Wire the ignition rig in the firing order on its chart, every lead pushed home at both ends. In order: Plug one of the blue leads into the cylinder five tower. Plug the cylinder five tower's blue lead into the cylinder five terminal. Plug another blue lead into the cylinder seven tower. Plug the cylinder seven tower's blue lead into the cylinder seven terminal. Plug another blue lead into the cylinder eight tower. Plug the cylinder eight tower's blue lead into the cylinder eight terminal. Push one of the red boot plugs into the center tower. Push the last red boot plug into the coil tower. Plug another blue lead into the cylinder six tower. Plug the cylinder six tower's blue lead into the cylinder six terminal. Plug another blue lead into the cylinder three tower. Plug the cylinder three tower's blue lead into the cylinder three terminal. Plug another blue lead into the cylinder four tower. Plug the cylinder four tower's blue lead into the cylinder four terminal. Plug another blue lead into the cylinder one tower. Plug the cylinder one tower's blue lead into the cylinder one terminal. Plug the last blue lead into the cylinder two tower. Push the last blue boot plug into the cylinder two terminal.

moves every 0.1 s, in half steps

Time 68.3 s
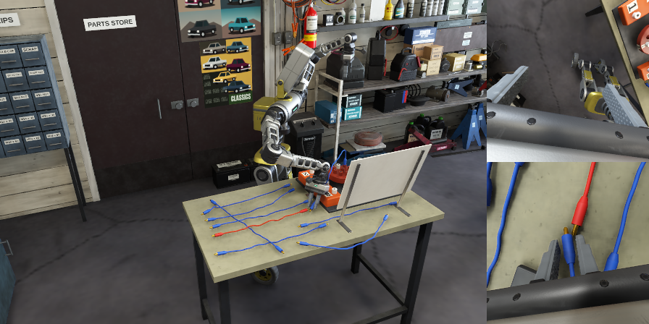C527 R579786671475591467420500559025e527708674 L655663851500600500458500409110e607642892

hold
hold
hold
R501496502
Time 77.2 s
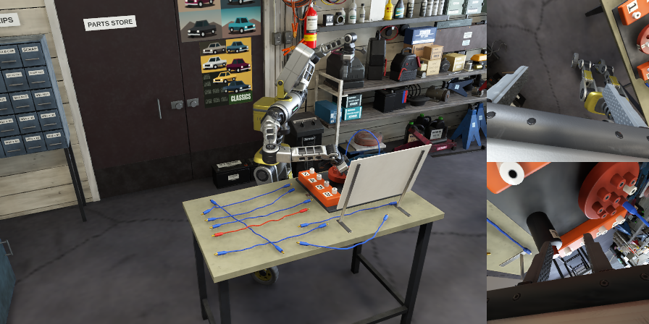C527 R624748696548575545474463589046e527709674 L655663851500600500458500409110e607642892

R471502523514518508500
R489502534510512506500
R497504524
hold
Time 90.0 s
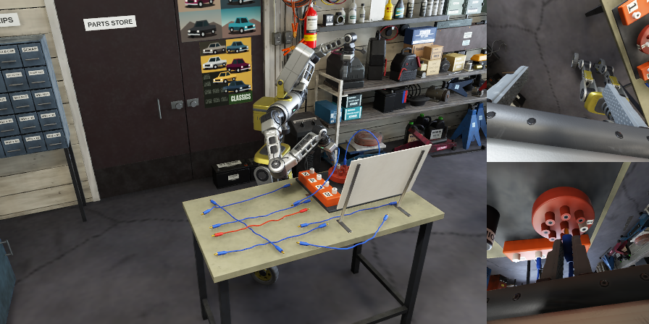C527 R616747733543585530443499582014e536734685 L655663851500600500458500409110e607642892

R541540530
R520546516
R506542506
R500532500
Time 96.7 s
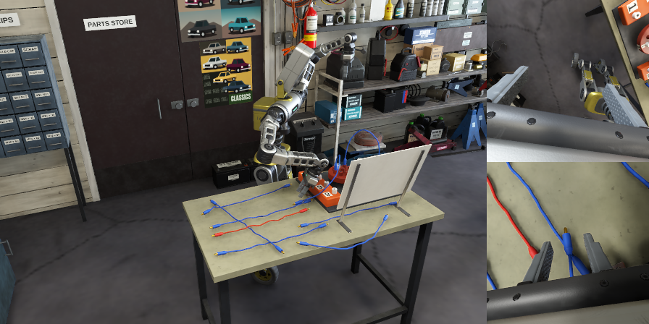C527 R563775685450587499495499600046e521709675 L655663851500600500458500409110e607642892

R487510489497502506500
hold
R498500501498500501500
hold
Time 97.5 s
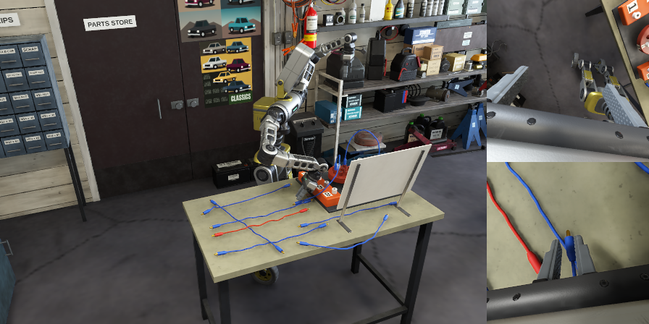C527 R562779684448585498496500600020e522710675 L655663851500600500458500409110e607642892

R500536500
R501528502
R500522500501500502500
R500512500
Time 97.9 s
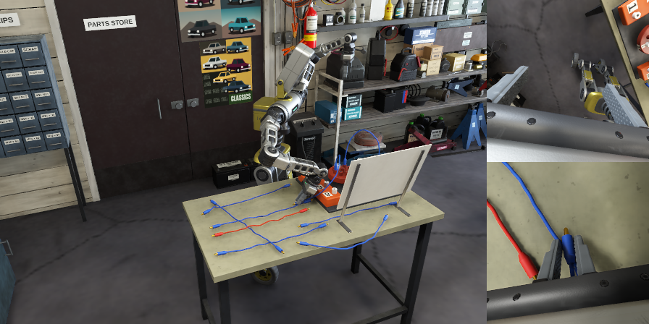C527 R561786684447585498496500600020e524712676 L655663851500600500458500409110e607642892

hold
hold
R500500500499500498480
hold
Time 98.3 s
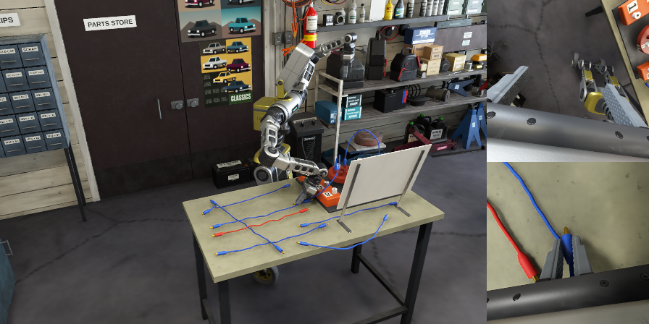C527 R562787684448585498496500600015e524713676 L655663851500600500458500409110e607642892

hold
hold
R503486501502500499500
R508464502
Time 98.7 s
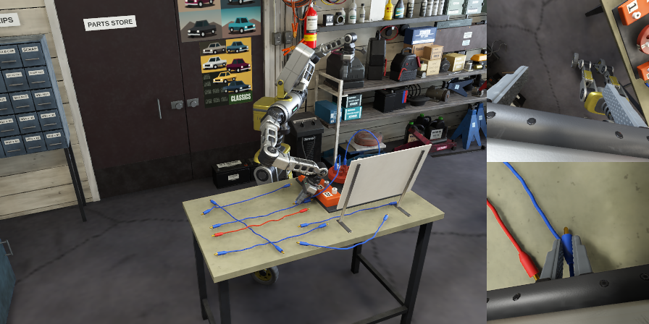C527 R562784685448586498496500600015e524712675 L655663851500600500458500409110e607642892

R517440502505498493500
R524420503507494485500
R532410505511492478500
R544408506511492478500
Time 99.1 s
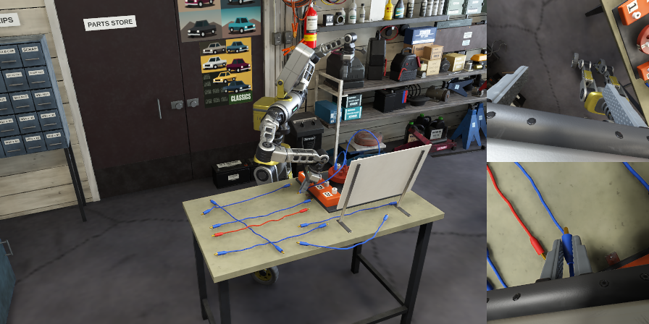C527 R568767685460591501491494599015e520706675 L655663851500600500458500409110e607642892

R541430505509494484500
R522468502
R505494502
hold
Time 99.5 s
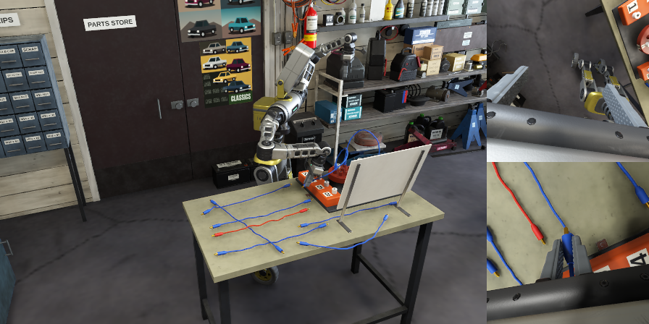C527 R572760686464593504489492599015e520704674 L655663851500600500458500409110e607642892

hold
hold
R524490503503498494500
R551476506506496485500
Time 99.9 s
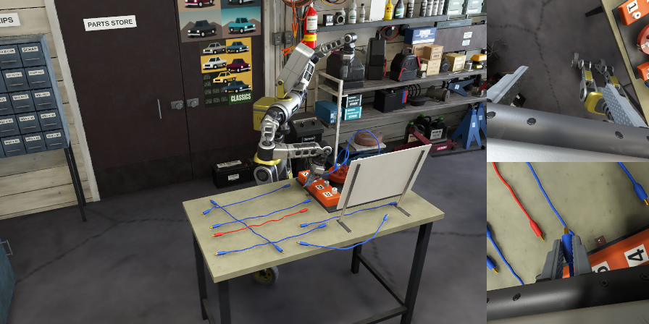C527 R576759686467594505488491599015e521705674 L655663851500600500458500409110e607642892

R577464508507494480500
R592458514510492476500e548500496
R601454513509490475500
R603454514508490473500
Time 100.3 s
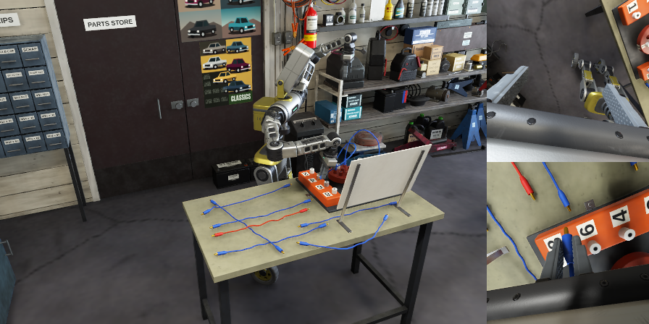C527 R596750689484598509480487597015e532705674 L655663851500600500458500409110e607642892

R605460518510492472500
R609466520509492470500
R611476524507490471500
R610484526507490471500
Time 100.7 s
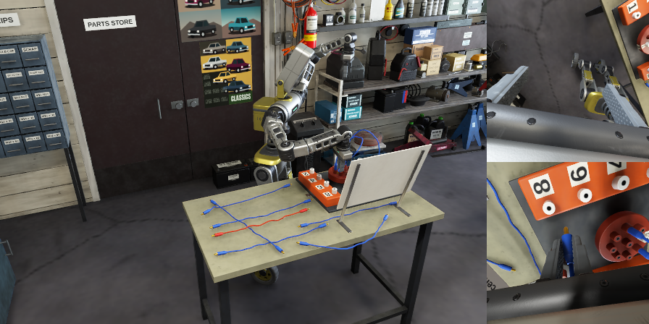C527 R619743693504599515470486594015e546706675 L655663851500600500458500409110e607642892

R612494530507492471500
R611500533507492471500
R611504533504490470500
R611504533504490470500e556508527
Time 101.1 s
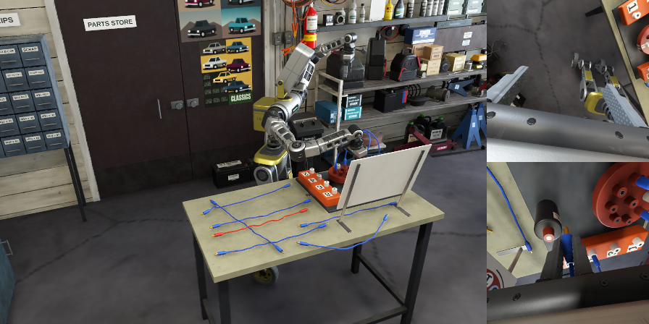C527 R644743700523595521461489591015e560709680 L655663851500600500458500409110e607642892

R610504533504492470500e555506529
R610506533504494470500
R610512533504492470500
R607518533504492470500
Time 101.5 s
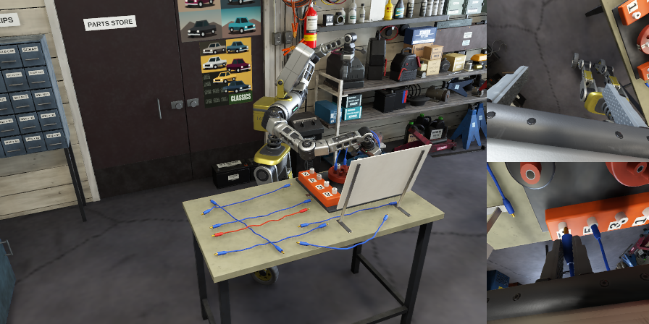C527 R667744707541587526453495588015e573711688 L655663851500600500458500409110e607641893

R597530531503494471500
R583544527500496475500
R558550518500498484500
R535548510501498493500
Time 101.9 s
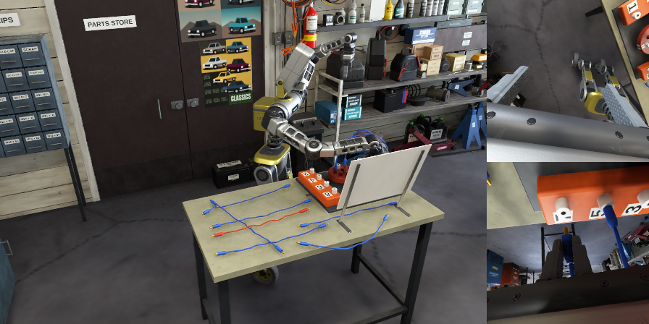C527 R683753713552580529450501587015e582716697 L655663851500600500458500409110e607642893

R516542505
R505532502
R500520500
hold
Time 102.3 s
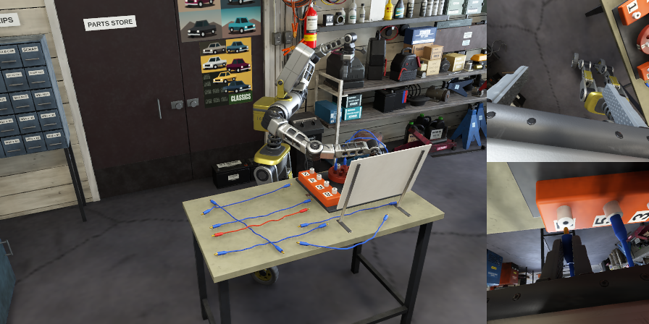C527 R684759713553580529450502587015e583718700 L655663851500600500458500409110e607641892

hold
hold
R498504501
R498508501
R500512500
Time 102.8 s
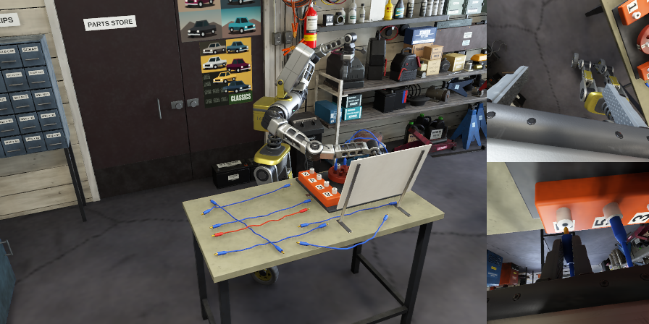C527 R684760713552580529450502587015e583719700 L655663851500600500458500409110e607642892

R500514500
R497528499
R496542497499502503500
R494550497499502507500
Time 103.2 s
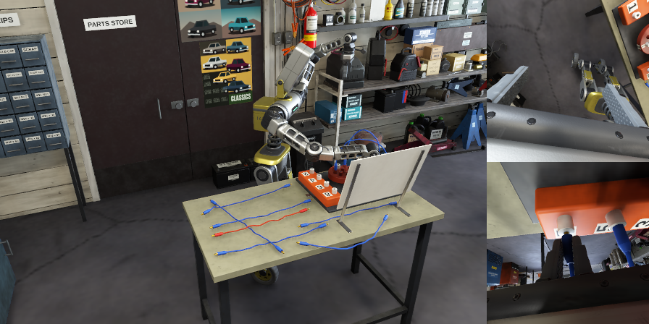C527 R684764713553580529451502587015e583721701 L655663851500600500458500409110e607641893

R491550496499502510500
R491550496
R491540496
R495520498498500505500
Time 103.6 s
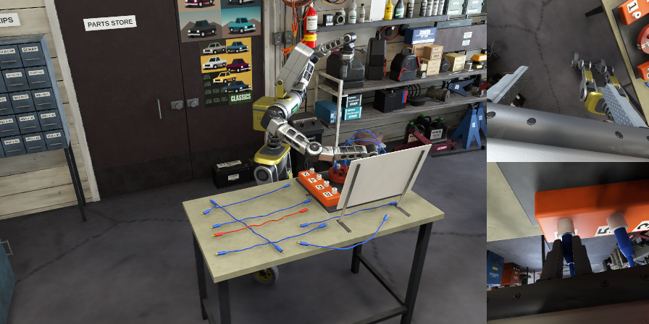C527 R684765713553580529451501587015e583721702 L654663851500600500458500409110e607641893

R500498500498498501500
R500492500
Re502490495
R500492500499500498500
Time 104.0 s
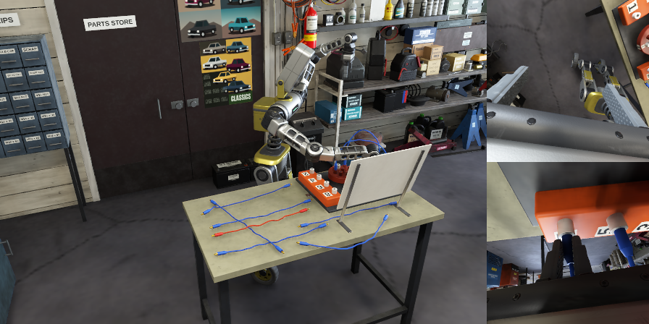C527 R684765713552580529450501587015e583721701 L655663851500600500458500409110e607642892

hold
hold
R497500499500500500500
R497508499500500500510
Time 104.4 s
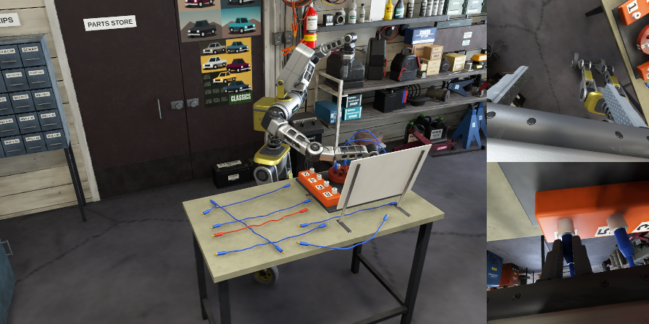C527 R684765713553580528450502587015e583721701 L655663851500600500458500409110e607642892

R497510499501500502506
R497510499499500503500
hold
R496496497
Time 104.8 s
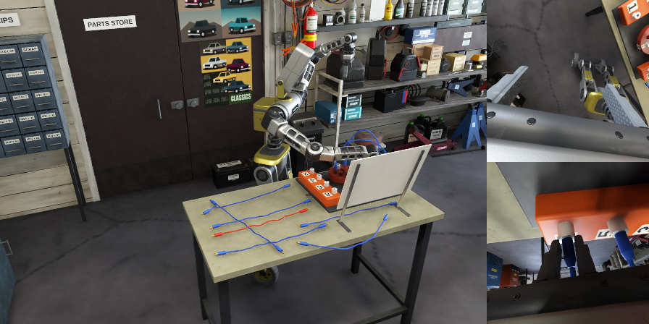C527 R684766713552581528450502587021e583721701 L655663851500600500458500409110e607642892

R486476492501500497500
R476456481
R468450463
R466448446
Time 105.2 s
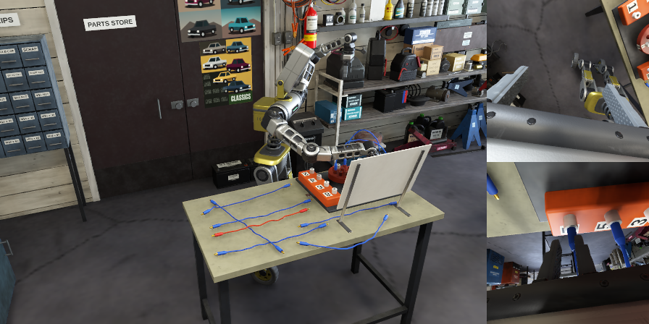C527 R679757707553580528451502587021e578719695 L655663851500600500458500409110e607642892

R463454429
R459462420
R441474425
R421484439e426494452
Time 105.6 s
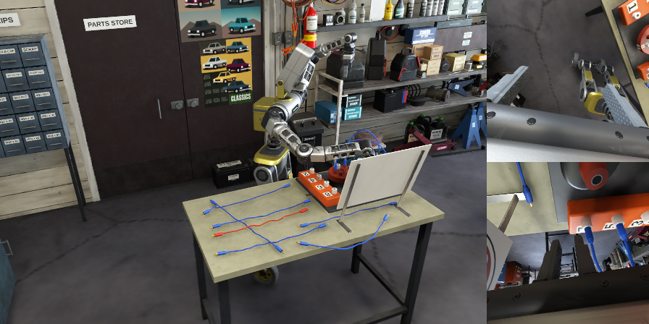C527 R667750692553580528450502587021e570716688 L655663851500600500458500409110e607642892

R410492451503504501500
R405498461505508502500
R412500468514516504500
R419498473520524507500
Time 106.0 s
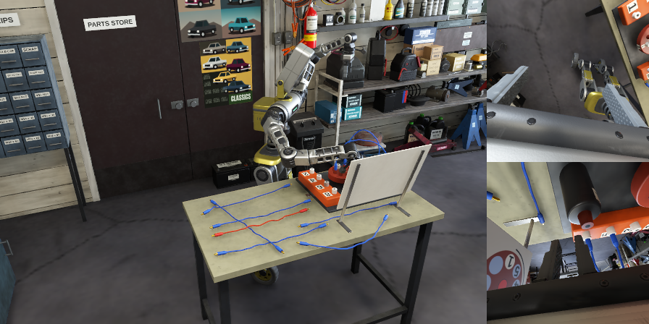C527 R648749683554579529459495591021e550717679 L655663851500600500458500409110e607642892

R425498475523528508500
R426494477523528508525
R426486481523528508500
R427476488523528508500
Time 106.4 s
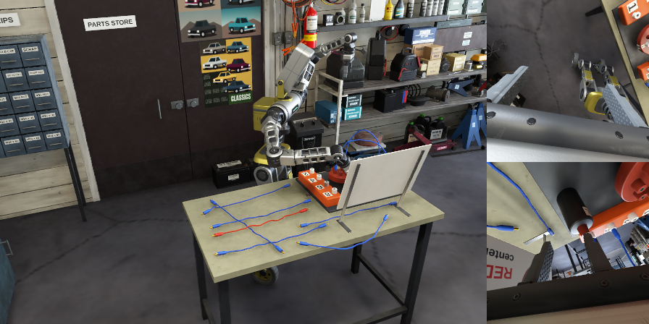C527 R633747679556577530477480595046e532714676 L655663851500600500458500409110e607642892

R432464496523528508500
R438452504523528508500
R448446513523528508500
R456444520523524508500
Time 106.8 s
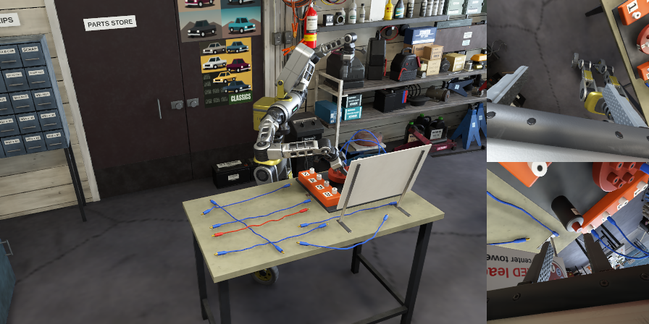C527 R619736680558575530502461592046e517705675 L655663851500600500458500409110e607642892

R467448518516518505500
R475460513509510504500
R486478508
hold
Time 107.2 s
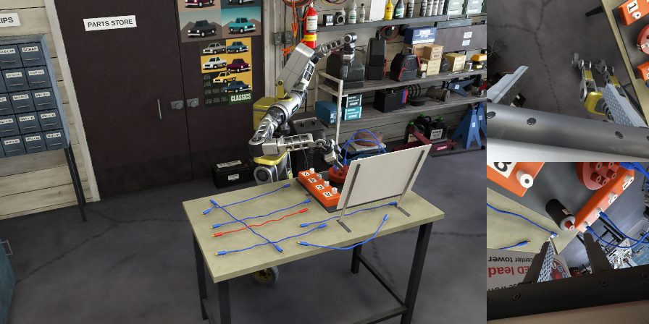C527 R614729683559575531509456589046e512700676 L655663851500600500458500409110e607642892

R502500499502500499500
R502500499
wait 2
R501502502
R500504504503502501500
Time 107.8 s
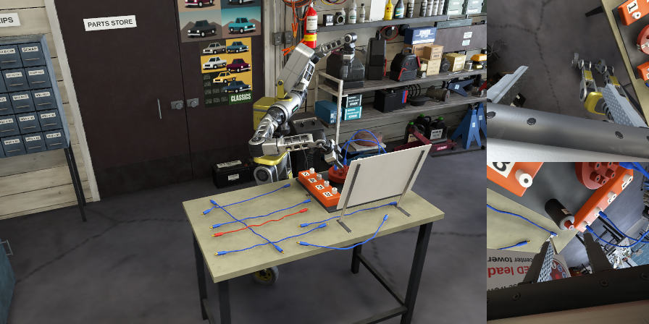C527 R614729683559574532509455589046e511700676 L655663851500600500458500409110e607642892

R503506510506504503500
R503508514509504504500
R505510518514506504500
R504514520516508505500e503512501
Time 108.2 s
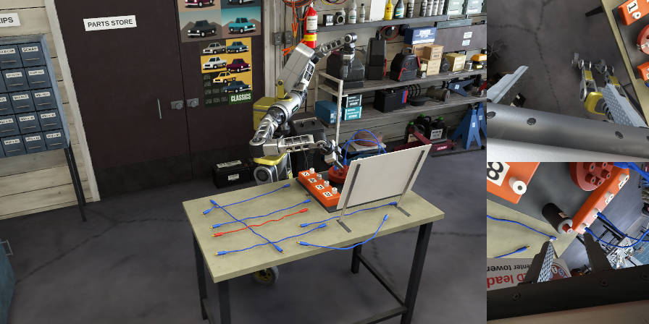C527 R615730686558573535513449585046e512701676 L655663851500600500458500409110e607642892

R505516525520510507500e507520501
R504518528524512510500e505526502
R503518530528514510500e506530503
R501520531531516510500e505530504
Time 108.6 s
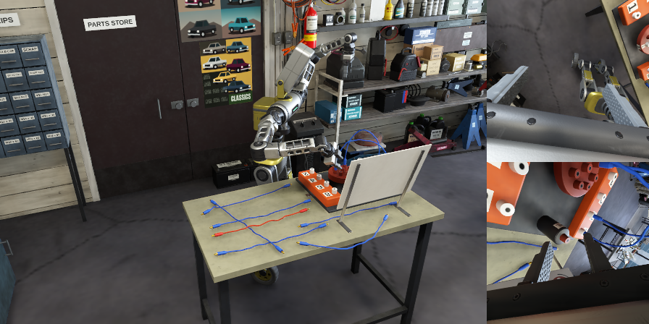C527 R616734692557570542524436573046e513706676 L655663851500600500458500409110e607642892

R501524531533520514500e501532506
R498524530534522516500e498536508
R495524528536522517500e492538511
R491524525539524517500e487540514
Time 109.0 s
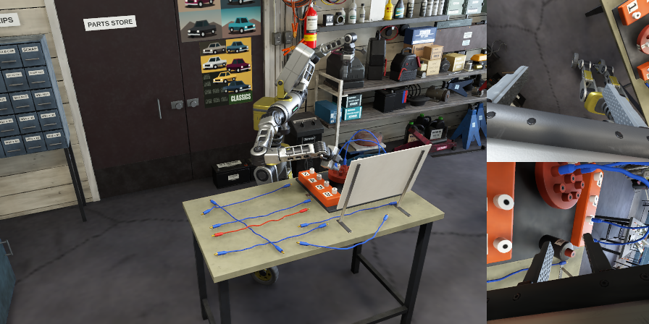C527 R615739698557565551542424550046e513714678 L655663851500600500458500409110e607642892

R487526523542528518500e483540519
R483526519543530520500e478540521
R480526513542530523500e474538523
R474526507543532524500e471536525
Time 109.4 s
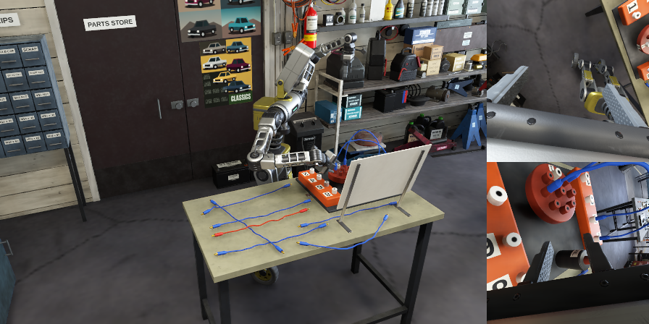C527 R612745702560556557560421513046e508722682 L655663851500600500458500409110e607642892

R471526502543532524500e465532528
R467528498541534525500e463528532
R464528492539536526500e457524535
R459526488539536526500e455516534
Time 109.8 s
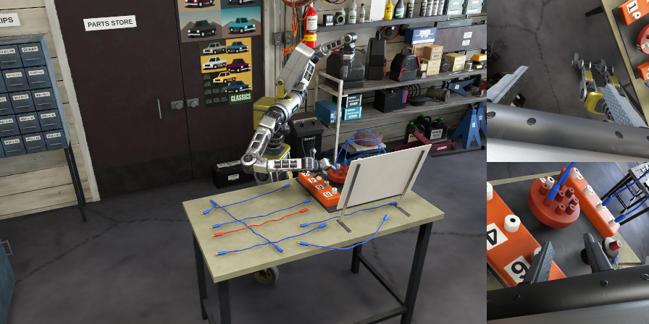C527 R605751702565549557572436473046e500729689 L655663851500600500458500409110e607642892

R456524483538534527500e455512534
R455524481535534526500
R453524480531534524500
R452522479529532523500
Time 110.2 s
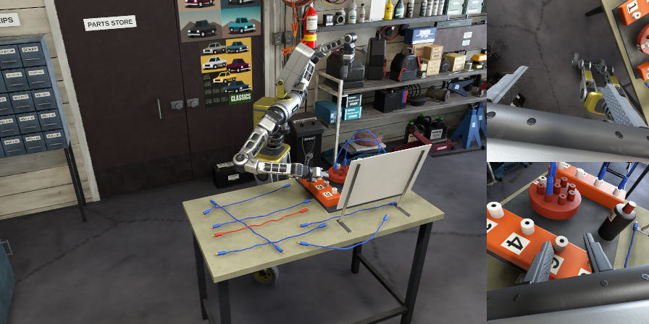C527 R595756698571547553570462440046e490730697 L655663851500600500458500409110e607642892

R452518479526530522500
R454516479523528522500
R455514481520526519500e465484524
R459512484518522515500e469482522
